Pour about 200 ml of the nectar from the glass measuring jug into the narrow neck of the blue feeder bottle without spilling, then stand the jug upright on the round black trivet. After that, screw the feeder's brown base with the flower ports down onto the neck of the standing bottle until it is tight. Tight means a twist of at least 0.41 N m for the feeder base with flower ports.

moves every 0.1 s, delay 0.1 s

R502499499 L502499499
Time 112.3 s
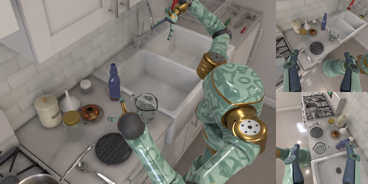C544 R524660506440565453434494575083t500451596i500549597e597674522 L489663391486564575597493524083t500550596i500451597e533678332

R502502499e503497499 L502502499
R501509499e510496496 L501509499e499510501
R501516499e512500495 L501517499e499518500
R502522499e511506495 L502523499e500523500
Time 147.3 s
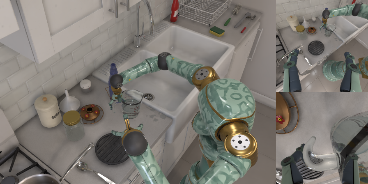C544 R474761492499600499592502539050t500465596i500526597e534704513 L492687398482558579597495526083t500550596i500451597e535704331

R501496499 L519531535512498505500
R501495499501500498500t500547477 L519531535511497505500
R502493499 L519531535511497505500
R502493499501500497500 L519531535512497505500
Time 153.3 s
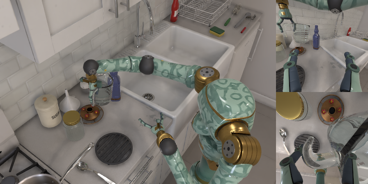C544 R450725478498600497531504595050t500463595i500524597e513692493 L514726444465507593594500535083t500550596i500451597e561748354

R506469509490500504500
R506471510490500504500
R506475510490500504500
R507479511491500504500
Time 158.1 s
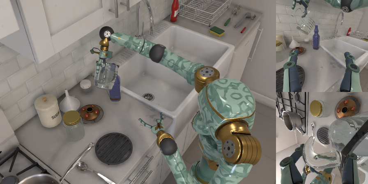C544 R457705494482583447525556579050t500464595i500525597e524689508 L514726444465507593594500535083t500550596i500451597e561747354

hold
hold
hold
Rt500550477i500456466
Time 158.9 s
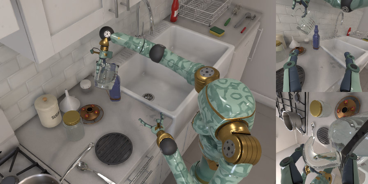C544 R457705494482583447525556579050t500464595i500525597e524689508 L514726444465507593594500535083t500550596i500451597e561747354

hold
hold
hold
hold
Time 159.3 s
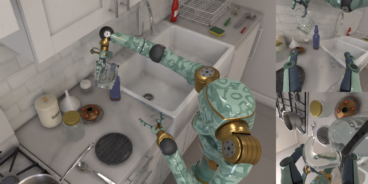C544 R457705494482583447525556579050t500464595i500525597e524689508 L514726444465507593594500535083t500550596i500451597e561747354

hold
hold
hold
hold
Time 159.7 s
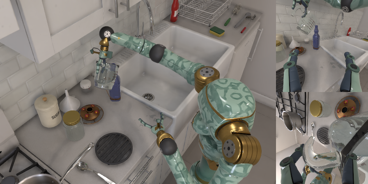C544 R457705494482583447525556579050t500464595i500525597e524689508 L514726444465507593594500535083t500550596i500451597e561747354

hold
hold
hold
hold
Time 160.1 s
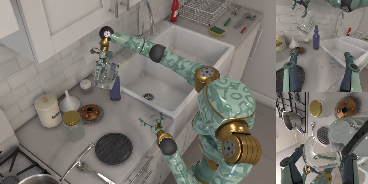C544 R457705494482583447525556579050t500464595i500525597e524689508 L514726444465507593594500535083t500550596i500451597e561747354

hold
hold
hold
hold
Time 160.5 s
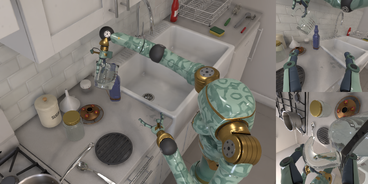C544 R457705494482583447525556579050t500464595i500525597e524689508 L514726444465507593594500535083t500550596i500451597e561747354

hold
hold
hold
hold
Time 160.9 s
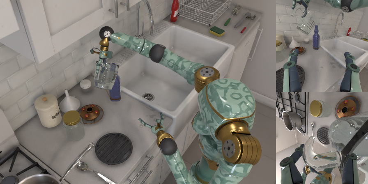C544 R457705494482583447525556579050t500464595i500525597e524689508 L514726444465507593594500535083t500550596i500451597e561747354

hold
hold
hold
hold
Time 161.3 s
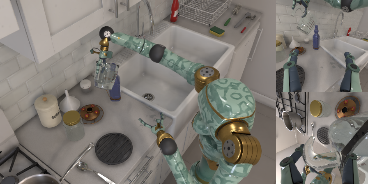C544 R457705494482583447525556579050t500464595i500525597e524689508 L514726444465507593594500535083t500550596i500451597e561747354

hold
hold
hold
hold
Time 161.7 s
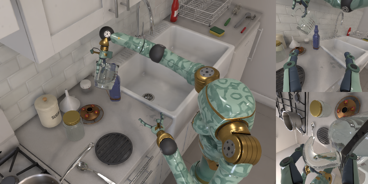C544 R457705494482583447525556579050t500464595i500525597e524689508 L514726444465507593594500535083t500550596i500451597e561747354

hold
hold
hold
hold
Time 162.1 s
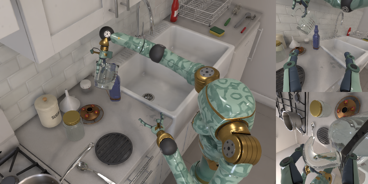C544 R457705494482583447525556579050t500464595i500525597e524689508 L514726444465507593594500535083t500550596i500451597e561747354

hold
hold
hold
hold
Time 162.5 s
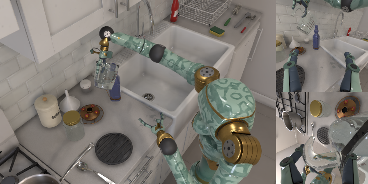C544 R457705494482583447525556579050t500464595i500525597e524689508 L514726444465507593594500535083t500550596i500451597e561747354

hold
hold
hold
hold
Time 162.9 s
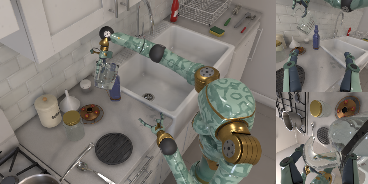C544 R457705494482583447525556579050t500464595i500525597e524689508 L514726444465507593594500535083t500550596i500451597e561747354

hold
hold
hold
hold
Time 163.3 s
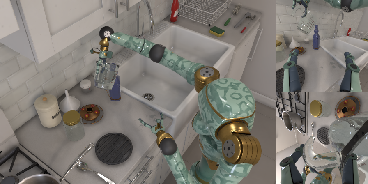C544 R457705494482583447525556579050t500464595i500525597e524689508 L514726444465507593594500535083t500550596i500451597e561747354

hold
hold
hold
hold
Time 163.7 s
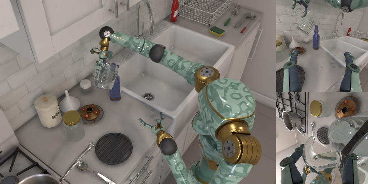C544 R457705494482583447525556579050t500464595i500525597e524689508 L514726444465507593594500535083t500550596i500451597e561747354

hold
hold
hold
hold
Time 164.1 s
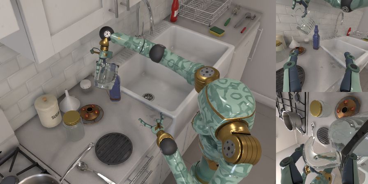C544 R457705494482583447525556579050t500464595i500525597e524689508 L514726444465507593594500535083t500550596i500451597e561747354

hold
hold
R503496499
R503495500500500500500
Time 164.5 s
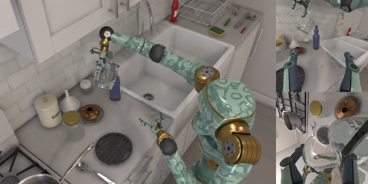C544 R457705494482583447525556579050t500464595i500525597e525689508 L514726444465507593594500535083t500550596i500451597e561747354

hold
R503495500500500501500
R503495499499500501500
R503495500
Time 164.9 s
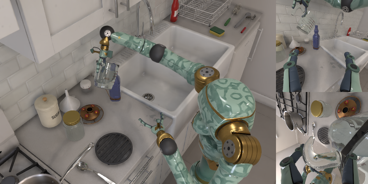C544 R457704494481581445525558578050t500464595i500525597e525689509 L514726444465507593594500535083t500550596i500451597e561747354

R502496500500500500500
R502495500500500500500
R503495499500500500500
R503496499500500500500
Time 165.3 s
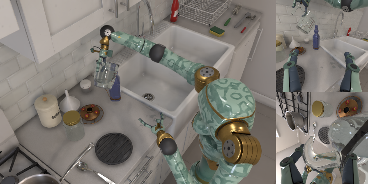C544 R457703495481581444524559577050t500464595i500525597e525689508 L514726444465507593594500535083t500550596i500451597e561747354

R503496500
R503496500500500500500
R503496499500500501500
R503496499
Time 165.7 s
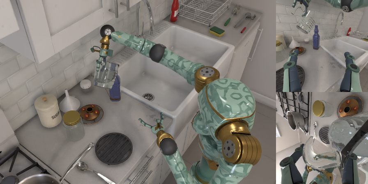C544 R457703495481580443524560576050t500464595i500525597e525689508 L514726444465507593594500535083t500550596i500451597e561747354

R503495500500500500500
hold
R503496499500500500500
R503496499
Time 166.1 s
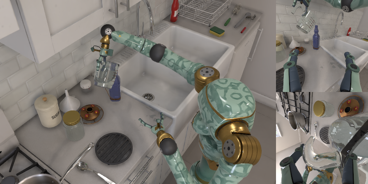C544 R457702495480579442524562575050t500464595i500525597e525689509 L514726444465507593594500535083t500550596i500451597e561747354

R503496500500500500500
hold
R503496499500500501500
R503496499
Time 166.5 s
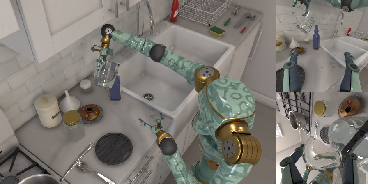C544 R457702495480578441524562574050t500464595i500525597e525689509 L514726444465507593594500535083t500550596i500451597e561747354

R503496500500500500500
hold
R502496499500500500500
R503495500
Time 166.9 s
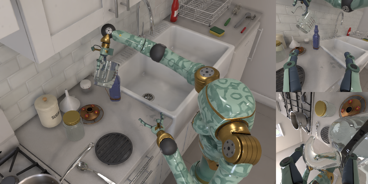C544 R457702496480577440523564574050t500464595i500525597e525689509 L514726444465507593594500535083t500550596i500451597e561747354

hold
R503496500500500500500
hold
R503496499500500501500
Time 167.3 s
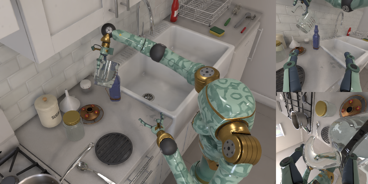C544 R457701496479576439523565573050t500464595i500525597e525689509 L514726444465507593594500535083t500550596i500451597e561747354

R503495499
R503496500500500500500
R503496499
R503496499500500500500
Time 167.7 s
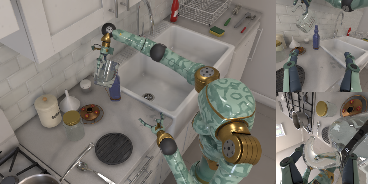C544 R457701496479576438523566572050t500464595i500525597e525689509 L514726444465507593594500535083t500550596i500451597e561747354

hold
R503496500500500500500
hold
R503496499500500501500
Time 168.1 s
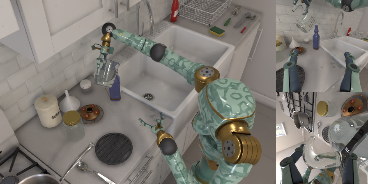C544 R458700496479575437523566571050t500464595i500525597e525689509 L514726444465507593594500535083t500550596i500451597e561747354

R503496500
R503496500500500500500
R503496499500500500500
R503496499500500500500
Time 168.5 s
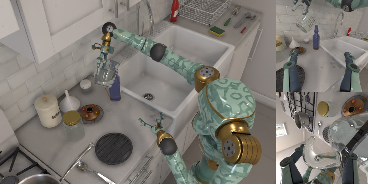C544 R458700497478574436522568570050t500464595i500525597e526689509 L514726444465507593594500535083t500550596i500451597e561747354

R503496500500500500500
R503496500500500500500
R503496499500500500500
R503496499500500501500
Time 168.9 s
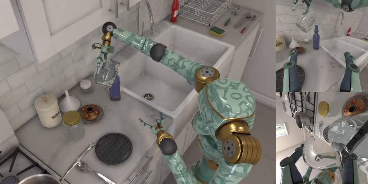C544 R458700497478573435522568569050t500464595i500525597e525689509 L514726444465507593594500535083t500550596i500451597e561747354

R503496499500500501500
R503496500500500500500
R503496500500500500500
R503496499500500500500
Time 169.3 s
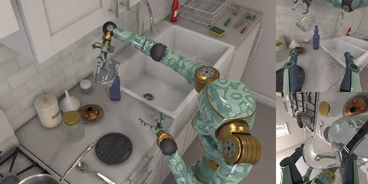C544 R458699497478572434522570569050t500464595i500525597e526689509 L514726444465507593594500535083t500550596i500451597e561747354

R503496499
R503496500500500500500
hold
R503496499500500500500
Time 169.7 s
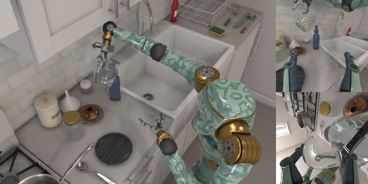C544 R458699497477571433521570568050t500464595i500525597e526689509 L514726444465507593594500535083t500550596i500451597e561747354

R503496499499500501500
R503496500
hold
R503496499500500500500
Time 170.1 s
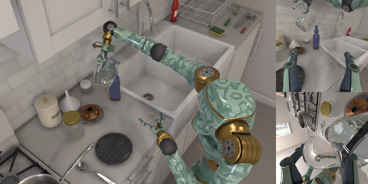C544 R458698498477570432521572567050t500464595i500525597e526689509 L514726444465507593594500535083t500550596i500451597e561747354

hold
R503497499
hold
hold
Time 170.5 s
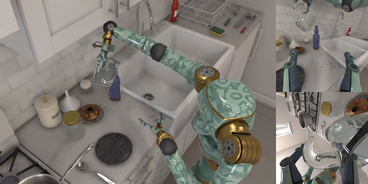C544 R458698498477569432521572566050t500464595i500525597e526689509 L514726444465507593594500535083t500550596i500451597e561747354

hold
hold
hold
R503496499500500500500
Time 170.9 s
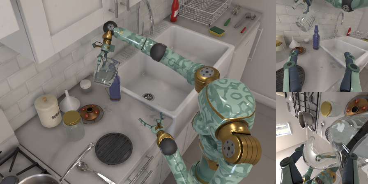C544 R458698498477569432521572566050t500464595i500525597e526689509 L514726444465507593594500535083t500550596i500451597e561747354

hold
R503496500500500500500
hold
R503496499500500501500
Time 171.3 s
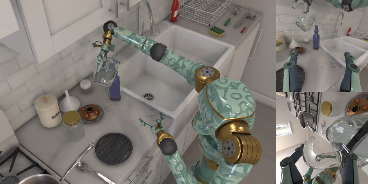C544 R458698498477569431521573565050t500464595i500525597e526688509 L514726444465507593594500535083t500550596i500451597e561747354

R503496499499500501500
hold
R503497500
R503497500500500500500
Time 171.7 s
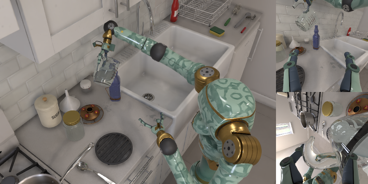C544 R458697498476567430520574564050t500464595i500525597e526688509 L514726444465507593594500535083t500550596i500451597e561747354

R503496499
R503496499500500500500
hold
R503496500500501501500
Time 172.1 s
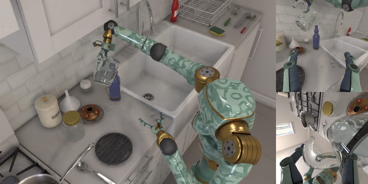C544 R458697499476566429520575563050t500464595i500525597e526688509 L514726444465507593594500535083t500550596i500451597e561747354

R504496500499501501500
hold
R503497499
R503496499500500500500
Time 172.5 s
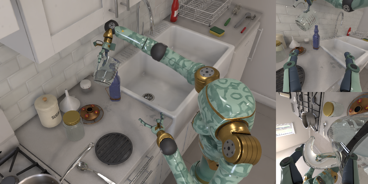C544 R458696499475565428520576562050t500464595i500525597e526689510 L514726444465507593594500535083t500550596i500451597e561747354

R503496500
R503496500499500500500
hold
R503497499500500501500
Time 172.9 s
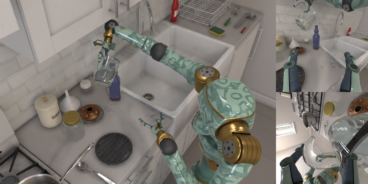C544 R458696499475564427520577561050t500464595i500525597e526688510 L514726444465507593594500535083t500550596i500451597e561747354

R503497499500500501500
R503496500
R503497500500500500500
R503497499
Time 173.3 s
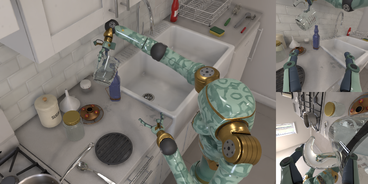C544 R458696500475563427519577560050t500464595i500525597e526688510 L514726444465507593594500535083t500550596i500451597e561747354

R503496499499500500500
hold
R503497499
R503497500500500501500
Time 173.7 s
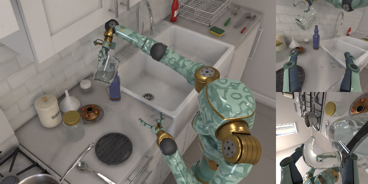C544 R459695500475562426519578559050t500464595i500525597e526688510 L514726444465507593594500535083t500550596i500451597e561747354

hold
R504497499499500500500
R504496499
hold
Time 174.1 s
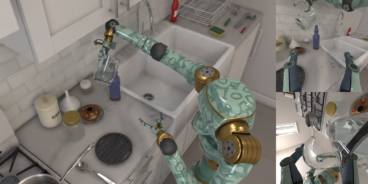C544 R459695500474561425519580558050t500464595i500525597e526688510 L514726444465507593594500535083t500550596i500451597e561747354

R503497499
hold
hold
hold
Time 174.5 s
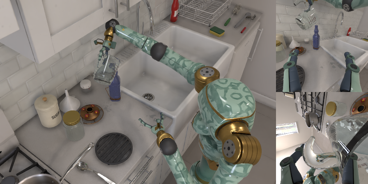C544 R459695500474561425519579558050t500464595i500525597e526688510 L514726444465507593594500535083t500550596i500451597e561747354

hold
R503497499500500501500
hold
hold
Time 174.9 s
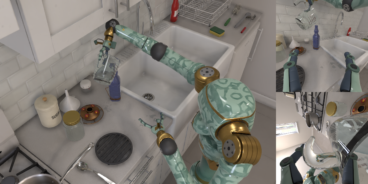C544 R459695501474560424518580557050t500464595i500525597e526688510 L514726444465507593594500535083t500550596i500451597e561747354

hold
hold
hold
R502498498501500500500
